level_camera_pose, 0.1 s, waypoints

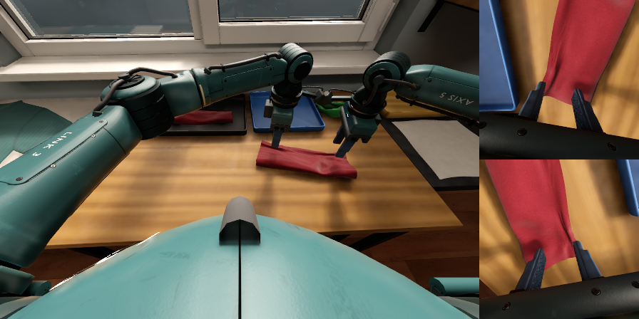R 283 373 343, 1 100 -1, 21 0 98, 43. L 108 372 380, 0 100 0, -21 0 -98, 41. Base. Head 0 52. Camera 434, 0 78 62, 100 0 0
R571593336501600499521500598043 L527593345500600500479500402041 B500500500 E500500

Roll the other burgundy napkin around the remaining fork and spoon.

R571593334501600500521500598072 L527593343500600500479500402072 E500497
